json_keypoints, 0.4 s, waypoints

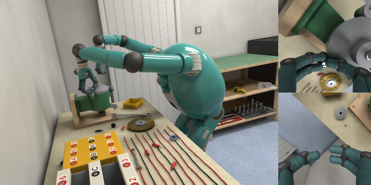R 487 -262 1014, -1 -1 -100, 72 70 -1, 17, tips 0 -18 129, 12 17 130, -12 16 131. L 609 67 985, -6 -9 -99, -79 -60 11, 1, tips 0 10 129, 12 -6 129, -12 -10 131. Base. Camera 631 1170 1282, -25 -92 -29, -95 29 -12
{"right": {"points": [487.3, -260.7, 1134.4, 473.4, -274.5, 1014.6, 499.9, -248.6, 1014.2], "thumb": [0.0, -17.6, 129.3], "index": [11.5, 16.6, 130.4], "middle": [-11.5, 16.4, 130.5]}, "left": {"points": [616.5, 78.1, 1104.7, 600.9, 60.5, 986.6, 617.7, 73.0, 984.4], "thumb": [0.0, 10.1, 129.1], "index": [11.5, -5.8, 129.5], "middle": [-11.5, -10.2, 130.6]}, "base": [0.0, 0.0, 0.000]}

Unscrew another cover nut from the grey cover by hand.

{"right": {"points": [487.3, -260.7, 1134.5, 473.3, -274.6, 1014.7, 499.9, -248.6, 1014.4], "thumb": [0.0, -18.0, 129.9], "index": [11.5, 16.9, 130.5], "middle": [-11.5, 16.7, 130.7]}, "left": {"points": [618.3, 80.0, 1103.4, 605.1, 60.3, 985.3, 616.7, 76.4, 983.0], "thumb": [0.0, 6.8, 126.8], "index": [11.5, -5.0, 128.8], "middle": [-11.5, -5.6, 128.5]}}
